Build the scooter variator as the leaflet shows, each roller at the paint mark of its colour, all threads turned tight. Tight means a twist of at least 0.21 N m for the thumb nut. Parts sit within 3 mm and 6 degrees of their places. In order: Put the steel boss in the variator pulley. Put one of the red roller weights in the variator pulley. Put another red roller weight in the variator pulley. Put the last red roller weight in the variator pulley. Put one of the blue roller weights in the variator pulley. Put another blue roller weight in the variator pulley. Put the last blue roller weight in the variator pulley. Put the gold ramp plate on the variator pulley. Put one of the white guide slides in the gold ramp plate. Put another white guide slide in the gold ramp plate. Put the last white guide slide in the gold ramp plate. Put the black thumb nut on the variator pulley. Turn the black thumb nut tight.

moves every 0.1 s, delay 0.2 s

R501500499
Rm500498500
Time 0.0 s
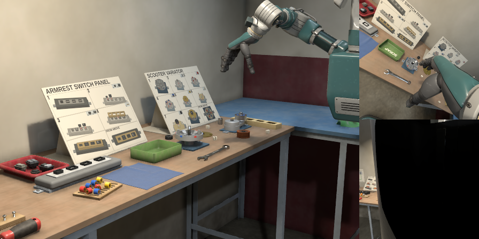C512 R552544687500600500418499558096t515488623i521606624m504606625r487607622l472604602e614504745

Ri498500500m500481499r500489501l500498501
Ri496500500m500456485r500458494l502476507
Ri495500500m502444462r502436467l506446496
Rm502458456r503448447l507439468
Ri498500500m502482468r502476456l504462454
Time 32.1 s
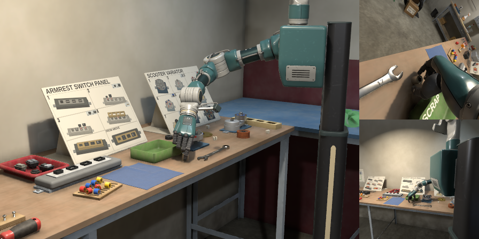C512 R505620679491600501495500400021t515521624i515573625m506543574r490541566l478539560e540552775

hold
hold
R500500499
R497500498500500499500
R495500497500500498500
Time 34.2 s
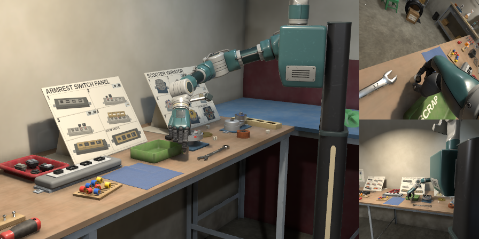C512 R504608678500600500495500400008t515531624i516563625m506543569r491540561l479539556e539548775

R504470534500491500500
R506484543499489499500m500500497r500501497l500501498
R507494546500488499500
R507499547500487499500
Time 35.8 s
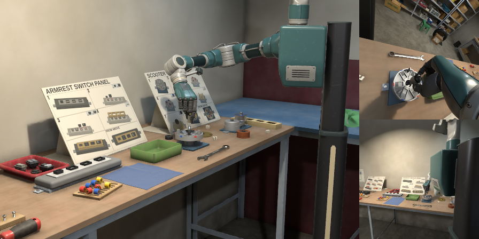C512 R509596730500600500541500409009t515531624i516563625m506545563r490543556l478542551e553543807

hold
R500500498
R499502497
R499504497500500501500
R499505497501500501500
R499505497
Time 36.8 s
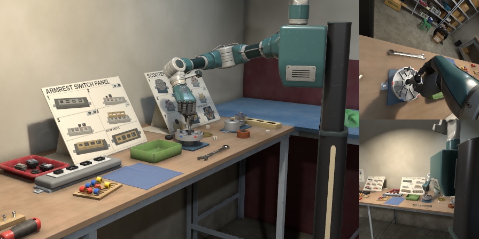C512 R508600729499600501541501409009t515531624i516563625m506545563r490543556l478542551e553545806

R501505499
R501505499
R501505499
R501505499t502508498i500493498
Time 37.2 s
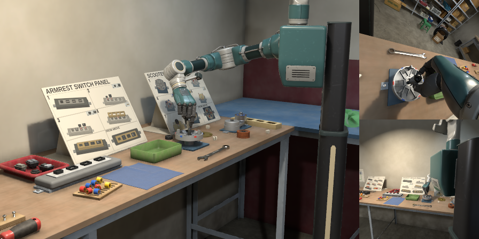C512 R508602729499600501541501409009t515531624i516563625m506545563r490543556l478542551e553546805

R501505499
R501505499
R501505499
R501506499
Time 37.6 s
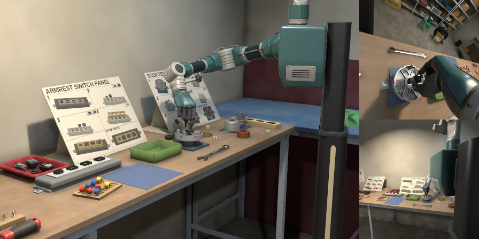C512 R508604729499600501541501409009t516531624i515563625m506545563r490543556l478542551e553547805

R501506499
R501505499
R501505499e499500499
R501505499e499500499
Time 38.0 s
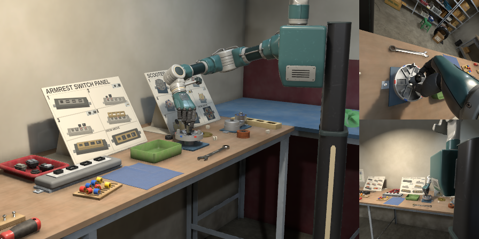C512 R508607729499600501541501409008t516531624i515564625m506545563r490543556l478542551e553548805

R501505499e500501499
R502505499
R502506499
R501505499
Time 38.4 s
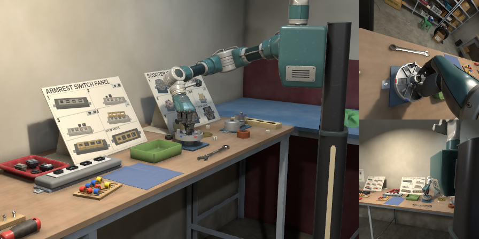C512 R508609729499600501541501409008t516531624i515564625m506545563r490543556l478542551e553548804

hold
hold
Rt501506499i501494499
Rt500502500i500498500
Rt500499500i500501500
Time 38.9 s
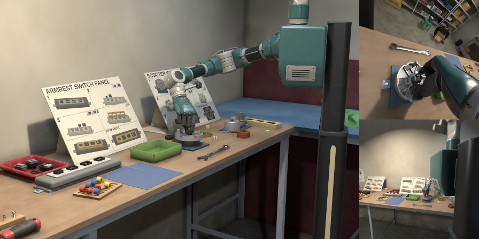C512 R508610729499600501541501409008t516531624i515564625m506545563r490543556l478542551e553549804

Rt500499500
Rt500498500i500502500
Rt500498500i500503500
Rt500496500i500505500
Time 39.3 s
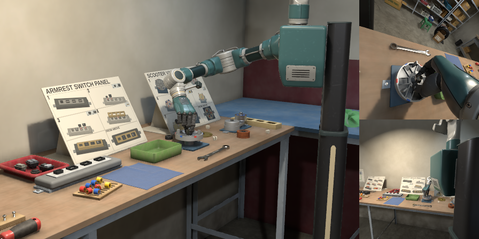C512 R508610729499600501541501409011t515529624i515565625m506545563r490543556l478542551e553549804

Ri500505500
hold
Ri500503500
R501498499t500499500i500501500m500499504r500499502l500499501
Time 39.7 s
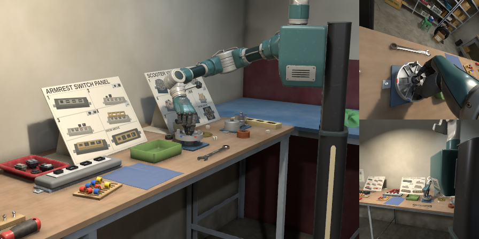C512 R508610729499600501541501409016t515525624i515569625m506545563r490543556l478542551e553549804

R501490499t500498500m500498507r500498506l501498505
R501480499m500498507r500498504l501497505
R501471498500499500500m500500506r500497504l501498505
R502468497500498500500m500500505r500498504l500500503
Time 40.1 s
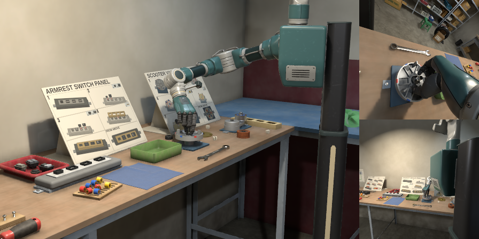C512 R508608729499600501541501409018t515524624i515570625m506543568r490542559l478540554e553548805

R504473496500496500500m500500502l500500503
R506483495500495500500m500500502e496490499
R505492496500496500500r500500502
R503497497l501500501
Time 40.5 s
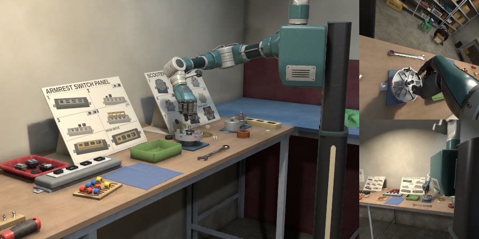C512 R509597728499600500545501411018t515523624i515570625m506543573r490539564l478539558e552543806

hold
Rr500501501
hold
B501504500
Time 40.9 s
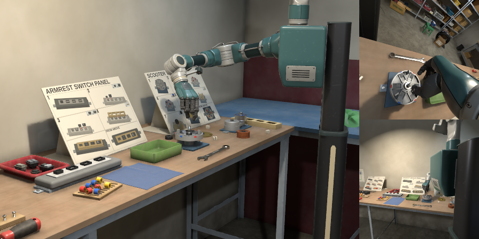C512 R510595727499600500547501412018t515523624i515570625m507543574r490540566l479539559e552542805

B503510500
B505518500
B507525500
B508533500
B510540500
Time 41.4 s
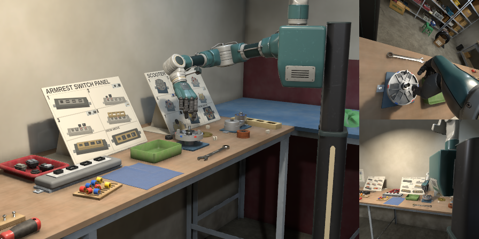C512 R507595723499600500547501412018t515523624i515570625m507543574r490540566l479539559e548542799

B512546500
B514551500
B515555500
B516560500
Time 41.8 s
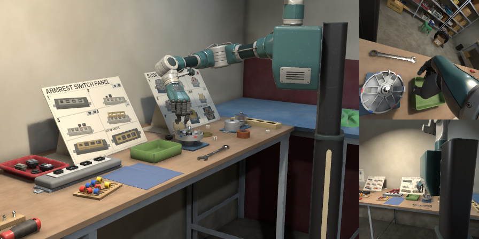C512 R499595707499600500547501412018t515523624i515570625m507543574r490540566l479539559e539542783

B517564500
B517568500
B518570500
B519571499
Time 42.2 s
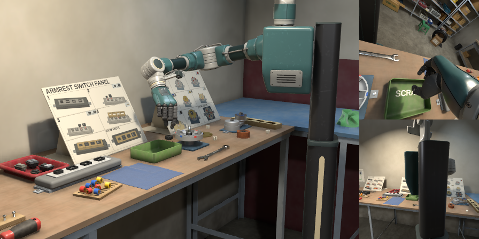C512 R486595684499600500547501412018t515523624i515570625m507543574r490540566l479539559e526542759

B519572499
B519572500
B519572500
B518570500
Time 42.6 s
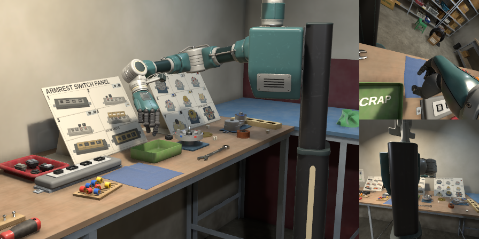C512 R471595657499600500547501412018t515523624i515570625m507543574r490540566l479539559e511542732

B517568500
B517564500
B516560500
B515556500
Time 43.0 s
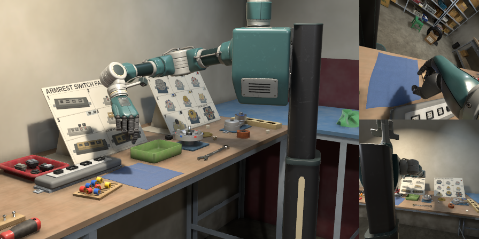C512 R456595631499600500547501412018t515523624i515571625m507543574r490540566l479539559e497542706

B514551500
B512546499
B510539499
B508533500
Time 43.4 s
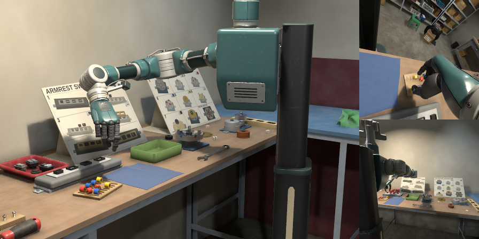C512 R445595610499600500547501412018t515523624i515571625m507543574r490540566l479539559e486542687

B507525500
B505518500
B503511500
hold
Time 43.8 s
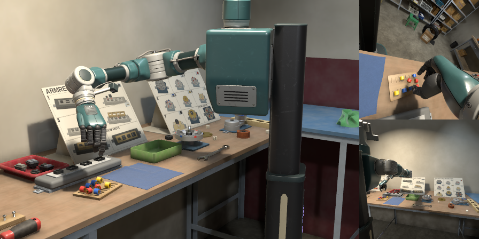C512 R438595598499600501547501412018t515523624i515571625m507543574r490540566l479539559e480542676

hold
hold
hold
hold
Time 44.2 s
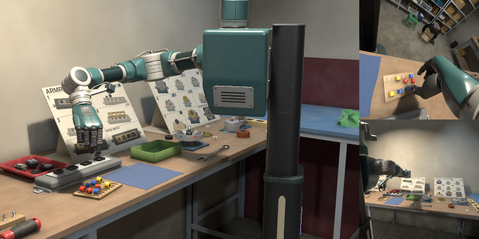C512 R438595597499600500547501412018t515523624i515571625m507543574r490540566l479539559e480542675

hold
hold
hold
R503508497500502500500t500503500i500498500
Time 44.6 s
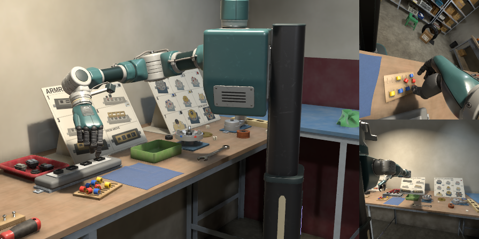C512 R437595597499600500547501412018t515523624i515570625m507543574r490540566l479539559e480542675

R505518495500504499500t500504500
R505527495500504499500i500497500
R503531497t500503500
R502527498i500498500
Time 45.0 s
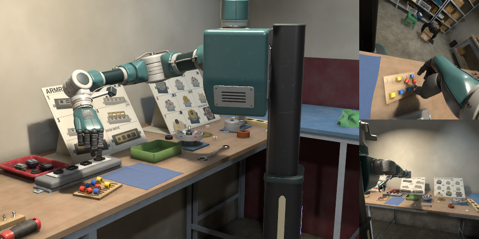C512 R439600596500600500544500410015t515526624i515569625m507543574r490540566l479539559e480546675

R502519498i500497500
R501510498
Ri500501500
Rt500505499i500497499m500500499r500500499l500500499
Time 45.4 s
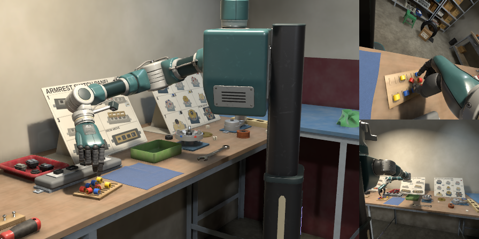C512 R439610596500600500543500410012t515528624i515566625m507543574r490540566l479539559e481551674

R501499499t500501500i500500501m500500501r500500501l500499500
Rt500501500i500499500m499500500r499500500l500499500
Rt500504499i500496499m500500499r500500499l500500499
Rt500499500i500499500m500501500r500501500l500501500
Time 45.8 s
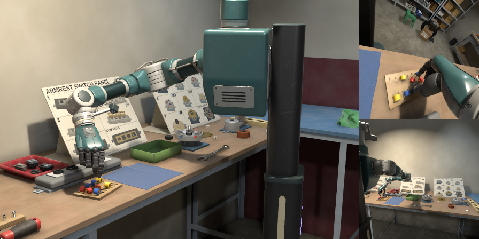C512 R439611596500600500543500410009t515530624i516566625m507543574r490540566l479539559e481551674

R501499499t500503499i500497499m500500499r500500499l500501500
Rt501506499i501494499m500500497r500500497l501501498
Rt500498500i500501500m500500501r500500501l500500501
Rt500501500i500499500m500500501r500500501l500499500
Rt499494502i499505502m500500502r500500502l500500501
R501505497500502500500m500500501l500500501e500500500
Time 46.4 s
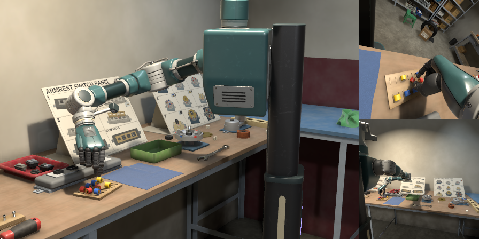C512 R439610596500600500543500410002t516535623i516560624m506543572r490540564l479540558e481550674

R503514493499505501500i499502501e502505500
R503520492499505501500t500499500
R503521494
R501515497
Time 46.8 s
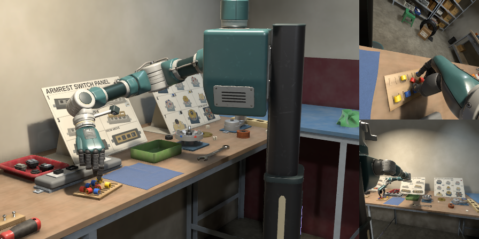C512 R439614594499600499539500408010t515529625i515565626m506543574r490540566l478539560e482552674

R501507499
hold
R501500499
hold
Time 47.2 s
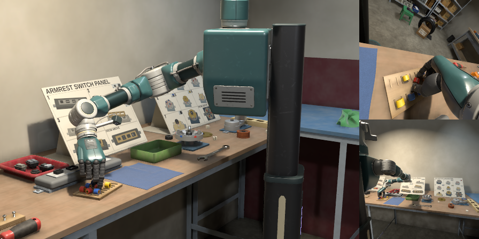C512 R440619593499600499538499407010t515529624i515565626m506543574r490540566l478539560e482555673

hold
Rt500503500i500496500
Rt500505500i501494500
Rt500505500i501494500
Rt500505500i501494500
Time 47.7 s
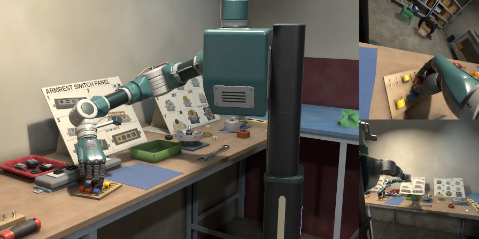C512 R440620593499600499538499407006t515531624i515562626m506543574r490540566l478539560e482555673

Rt500501499i500497499
Rt501505498i501493497m500500499r500500499l501500499
R500498499t501507498i501492497m500500497r500500497l501500497
R500487499t501508498
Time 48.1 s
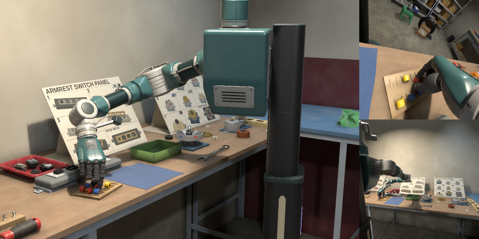C512 R440619593499600499538499407003t515533625i516559626m506543574r490540566l478539560e482555673

R501473500i501494498m500500497r500500497l501500497
R503458504500501500500m500500497r500500497l501500498e500478512
R506450510500502500500m500500497l500500498
R514458527500503501500m500500497r500500497l500500498
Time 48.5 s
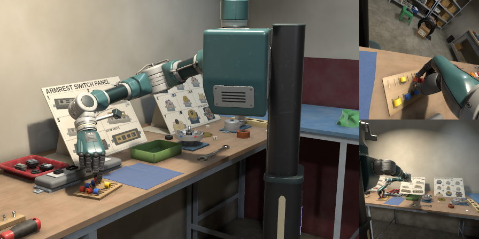C512 R440609594499600499537499407002t515533624i516558625m507544570r490540562l479539556e482550675

R523475545500504501500
R528490555499506501500m500500497r500501498l500501498e547490543
R529496557499506501500e551491539
R528499556500506501500e553491534
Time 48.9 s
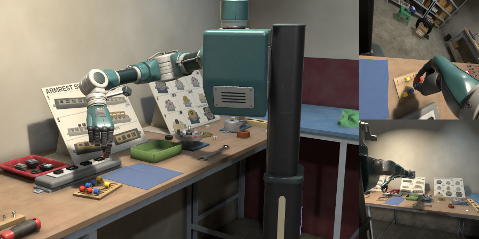C512 R448597611497600498531499405002t515533624i516558625m507544567r490540559l479540554e495543691

R528500555500505500500m500501498r500501499l500501499
R529500555500505500500
R529500556500506501500
R529500557500506501500
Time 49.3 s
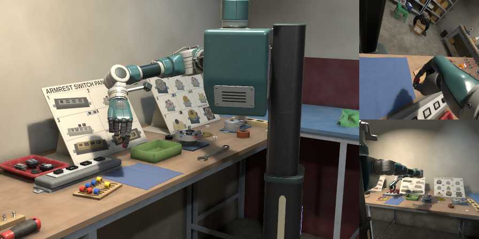C512 R459597635495600498524499403003t515533624i516558625m507545565r490541558l478541553e518539704

R528500557500506501500
R528500556500506501500
R528499556500505501500
R528499556500505501500
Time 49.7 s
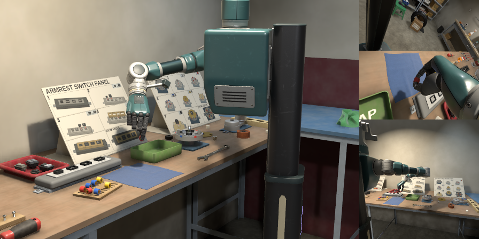C512 R470597660492600498515499401003t515533624i516558625m507545564r490541558l478541552e542534709

R528500556500506501500
R528499556500506501500
R528499556501506501500
R528499556501506502500
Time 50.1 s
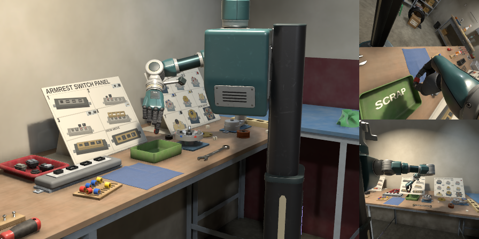C512 R481597685490600498507499400003t515533624i516558625m507545564r490541558l478541552e558528709

R528500556501506502500
R528500556500505501500
R528501556500505501500
R526503553501505501500
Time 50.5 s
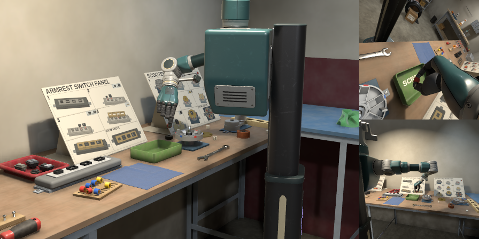C512 R492597709488599500499499400003t515533624i516558625m507545564r490541558l478541552e567524707

R524508547501505501500
R516516530
R507521513501502500500
R501518502
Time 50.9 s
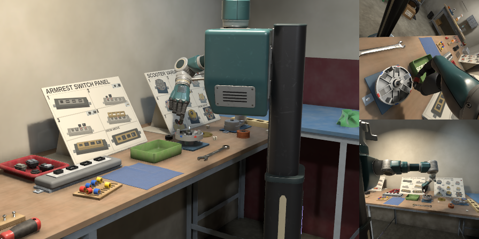C512 R502601729486599500492499400003t515533624i516558625m507545564r490541558l478541552e566524708

R501512499
R501506498
hold
hold
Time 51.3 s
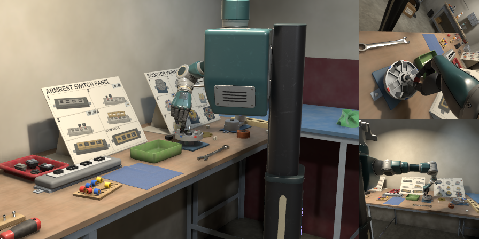C512 R502607730486599501491500400003t515533624i516558625m507545564r490541558l478541552e564526708

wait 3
R500498499
hold
R500499498
hold
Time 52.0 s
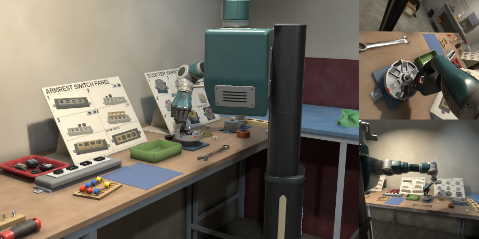C512 R502607730486599501491500400003t515533624i516558625m507545564r490541558l478541552e564526708

hold
R501499499500499500500
R500501500499497500500
R499503501498496501500
R499504501
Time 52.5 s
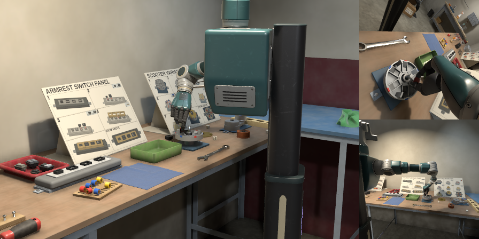C512 R502607730486599501492500400003t515533624i516558625m507545564r490541558l478541552e563526708

R500504500499498500500
R501504499
R501505498
R500505498
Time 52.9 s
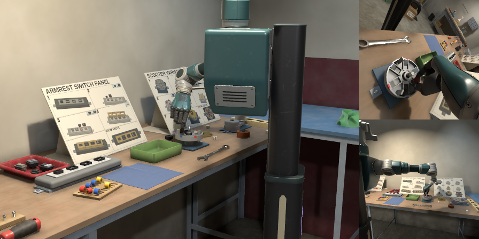C512 R501609731486599498496497400003t515533624i516558625m507545564r490541558l478541552e561528709

R500505499
hold
R501498498
R501495498
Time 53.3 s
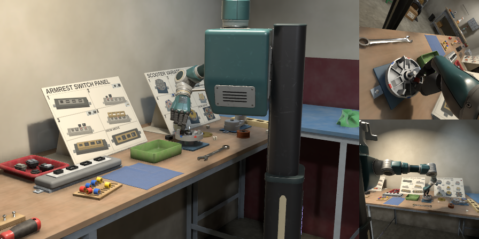C512 R501611731486599498496497400003t515533624i516558625m507545564r490541558l478541552e560529709

hold
hold
hold
hold
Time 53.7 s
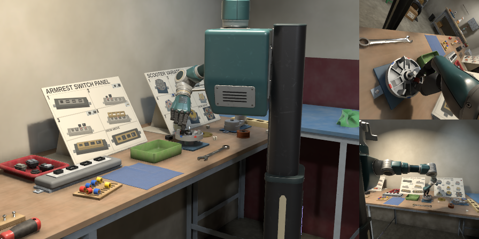C512 R501610731486599498496497400003t515533624i516558625m507545564r490541558l478541552e561529709

R500498499501500500500
R500497499502500500500
R501497499502501500500
R501500499
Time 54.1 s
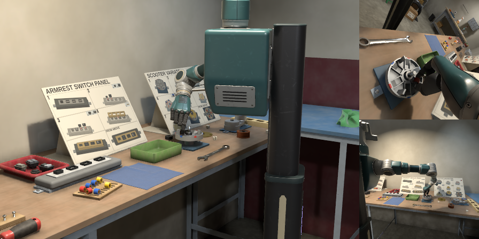C512 R501610731486599499496498400003t515533624i516558625m507545564r490541558l478541552e561528709

R501503499
R501504499
R501503498
hold
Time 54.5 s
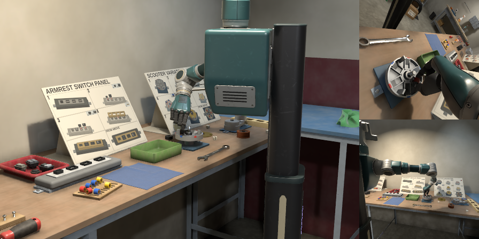C512 R501611731486599500495499400003t515533624i516558625m507545564r490541558l478541552e561528709

hold
hold
Rt500504499i500497499
Rt501500500i500499500
Rt500499500i500501500
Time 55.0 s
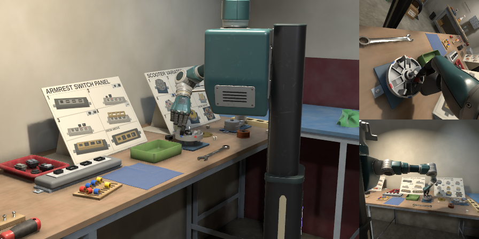C512 R501612731486599500495499400003t515533624i516558625m507545564r490541558l478541552e561528709

Rt500498500i500502500
Rt500498500i500502500
Rt500497500i500503500
Ri500503500m500500502r500500502l500499501
